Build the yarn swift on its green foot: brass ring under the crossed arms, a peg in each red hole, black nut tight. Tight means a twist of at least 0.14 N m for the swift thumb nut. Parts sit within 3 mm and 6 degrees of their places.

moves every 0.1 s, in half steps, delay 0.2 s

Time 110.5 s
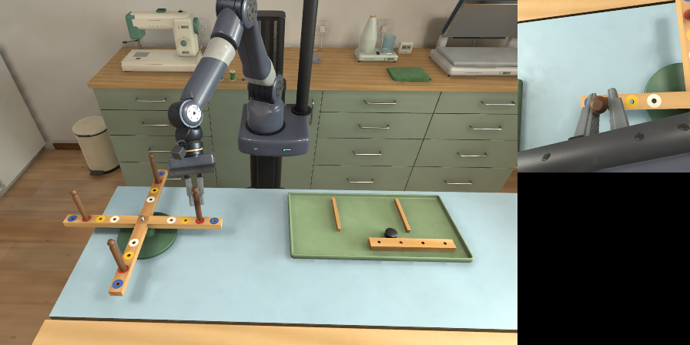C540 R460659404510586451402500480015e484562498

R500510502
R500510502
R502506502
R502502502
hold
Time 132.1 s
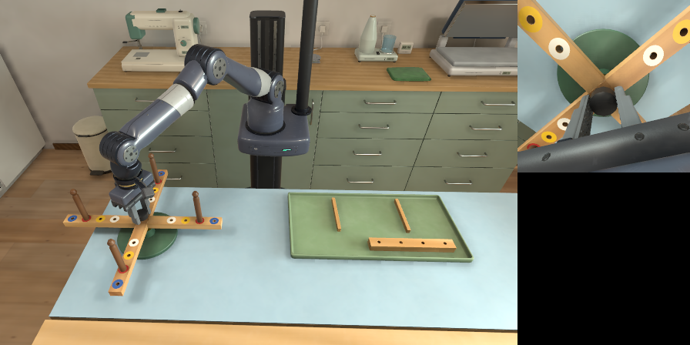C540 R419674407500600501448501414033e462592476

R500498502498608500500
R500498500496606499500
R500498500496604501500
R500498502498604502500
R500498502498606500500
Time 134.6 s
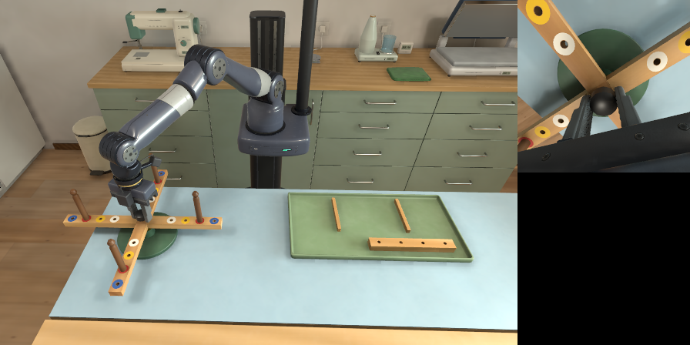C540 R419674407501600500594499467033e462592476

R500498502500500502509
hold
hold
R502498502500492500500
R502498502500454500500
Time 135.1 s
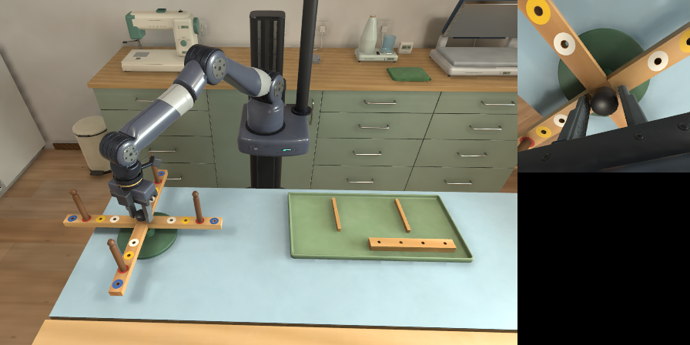C540 R419674407500600500594500467042e462592476

R502498502500416500500
R500498502502398502500
R500498502502394502500
R502498500500396500500
R502498502500394500500
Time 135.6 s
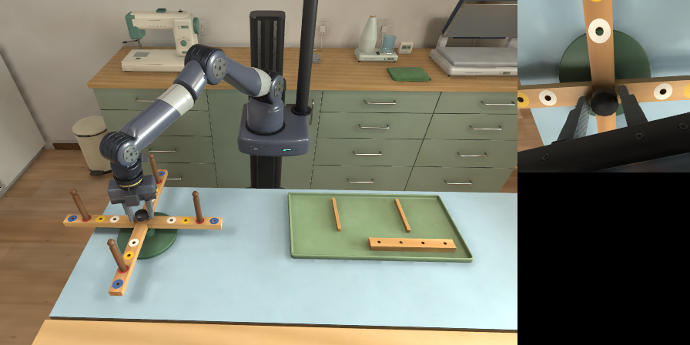C540 R419674407500600500596500529042e462592476

R500498502502394500500
R500498502502392500500
R502500502500394500500
R502498502500396502500
R502498502502394502500
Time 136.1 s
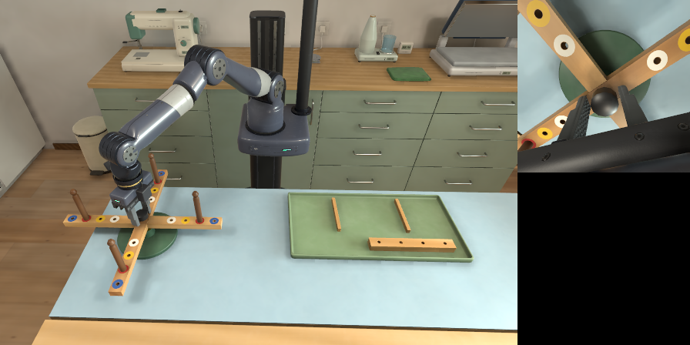C540 R419674407500600500517500599042e462592476

R502498502502394500500
R500498502502392500500
R500498502500396500500
R502498502500394500500
R502498502502394502500
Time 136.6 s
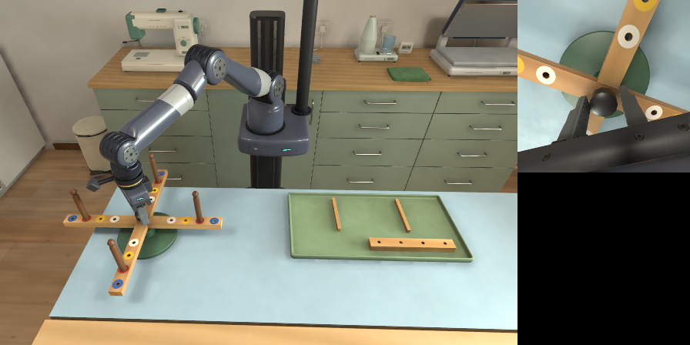C540 R419674407500600500425500566042e462592476

R502498502502394502500
R502498502502394500500
R500498502500394500500
R500498502500396500500
R502498502502394502500
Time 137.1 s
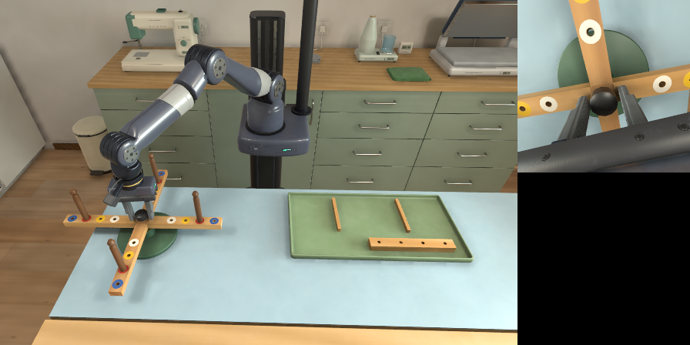C540 R419674407500600500402500483042e463592476

R502498500502394502500
R502498500500392500500
R500498502500394500500
R499498504502394502500
R502498502502402502500
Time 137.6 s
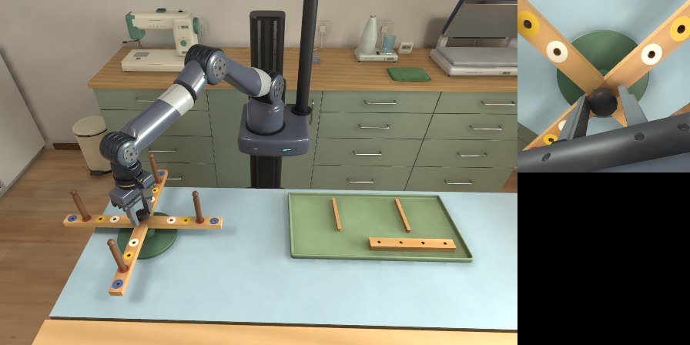C540 R419674407500600500462500408042e462592476

R502498500500440500500
hold
R500498502500496500500
R502498502500500500460
hold
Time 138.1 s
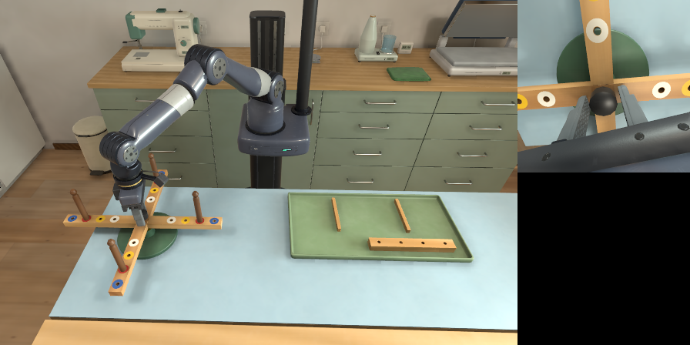C540 R419674407500600500519500402042e462592476

hold
R500498502
R500498502500508500500
R500498502500544500500
R500498502498584500500
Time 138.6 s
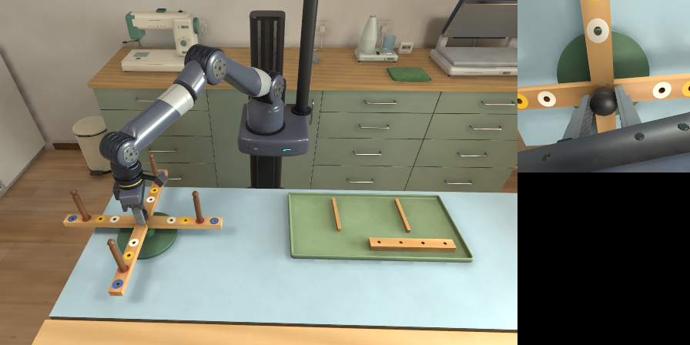C540 R419674407500600500518500402033e462592476

R500498502498604500500
R500498502498606500500
R500498502498606500500
R500498502498608500500
R500498502496606499500
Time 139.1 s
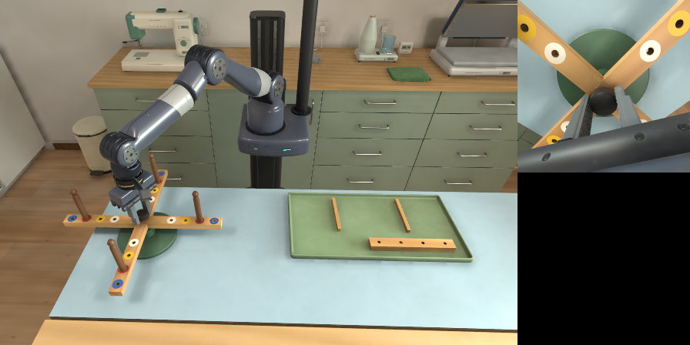C540 R419674407500600501440501420033e462592476

R500498502496604499500
R500498502498604500500
R500498502498608500500
R500498502498608502500
R500498502498606500500
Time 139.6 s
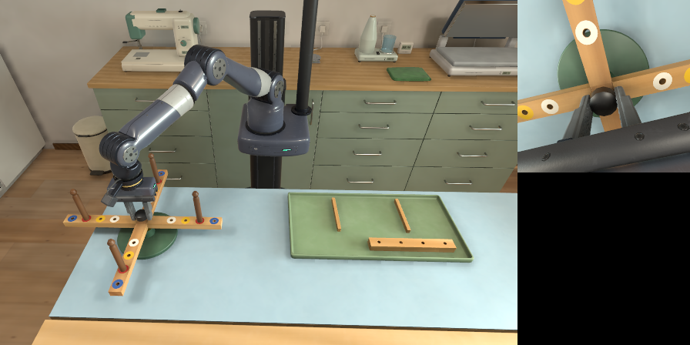C540 R419674407500600501402500518033e462592476

R500498502498604500500
R500498502498608502500
R500500502498606502500
R500500502496606499500
R500500502496608499500
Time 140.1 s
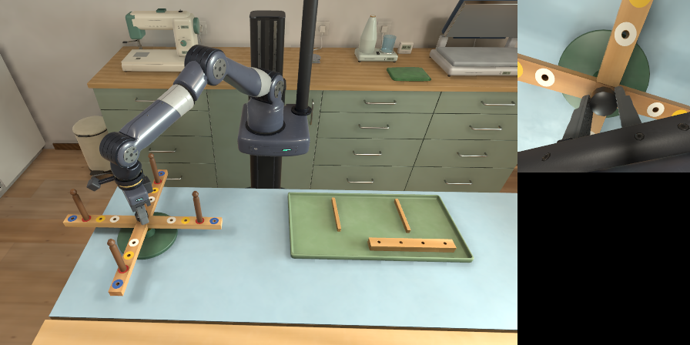C540 R419674407500600501454499589033e462592476

R500500502496608499500
R500500502496604499500
R500500502496606501500
R500500502496608501500
R500500502496606501500
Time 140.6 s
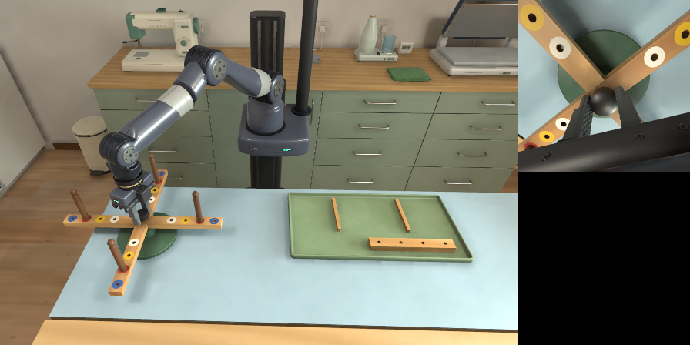C540 R419675407501600501550499586033e462593476

R500500502498604502500
R500500502498606502500
R500500502498606502500
R500500502498598502500
R500500502498560502500
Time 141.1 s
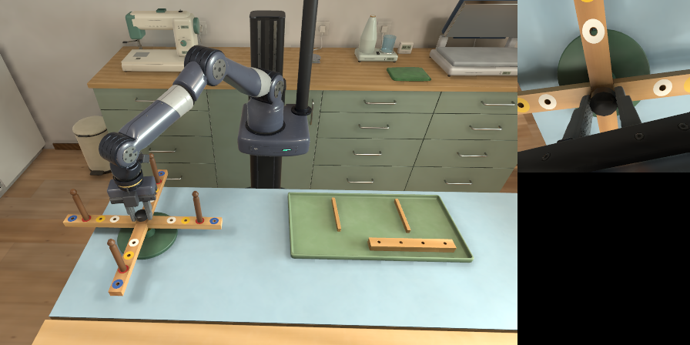C540 R419675407501600501600499493033e462593476

R500500502498520502500
R500498502500504502500
hold
hold
R500498502500500502510
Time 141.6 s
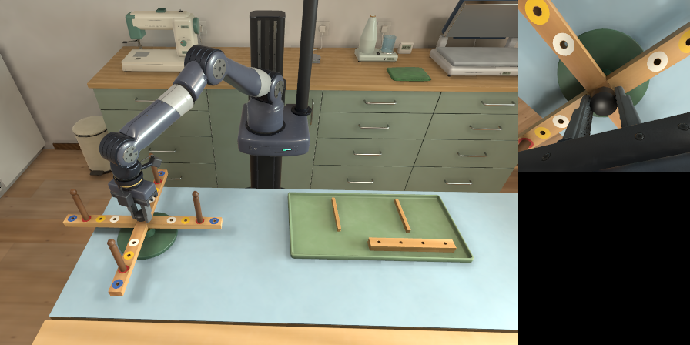C540 R419675407501600500594499467033e462592476

R500498502500500502509
hold
hold
R502498502500492500500
R502498502500454500500
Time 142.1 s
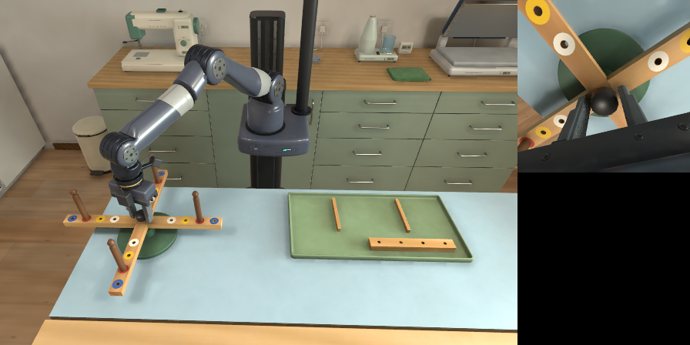C540 R419675407500600500594500467042e462592476

R500498502500416500500
R500498502500400500500
R502500502502396502500
R502500502502394502500
R502498500500394500500
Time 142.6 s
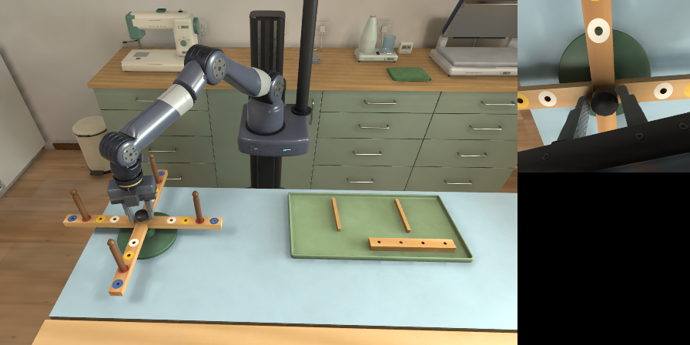C540 R419675407500600500596500529042e462592476

R500498502500394500500
R500498502502392500500
R502498502502394500500
R502498502500396500500
R502498502500394502500
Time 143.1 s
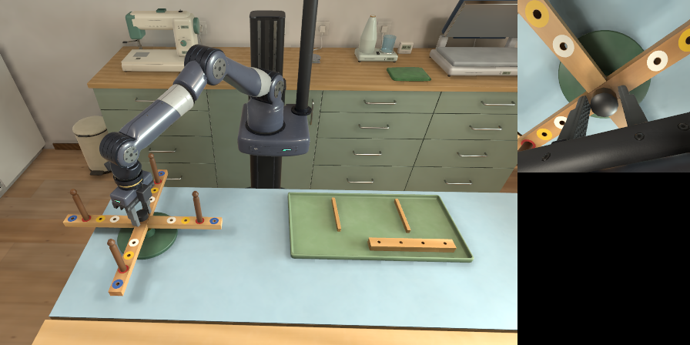C540 R419675407500600500517500599042e462592476

R500498502502396502500
R502498500502394500500
R502498502502394500500
R500498502500394500500
R500498502500394500500
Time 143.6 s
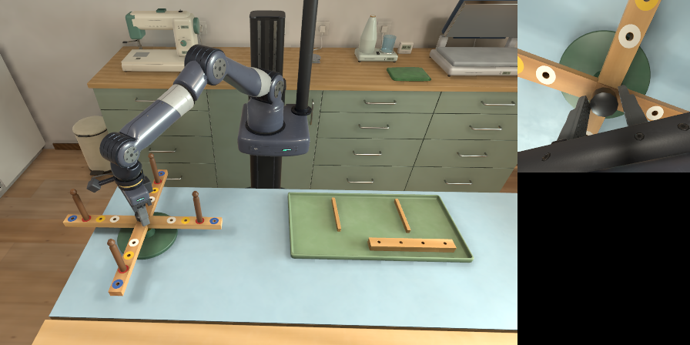C540 R419675407500600500425500567042e462592476

R502498502502394502500
R502498502502396502500
R502498502500394500500
R500498502500396500500
R500498502502394502500
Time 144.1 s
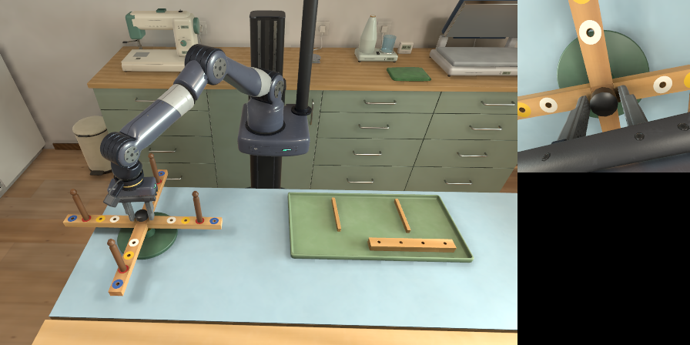C540 R419675407500600500404500473042e462592476

R502498502502392502500
R502498502502394500500
R500498502500394500500
R500498502500394500500
R502498502500404502500
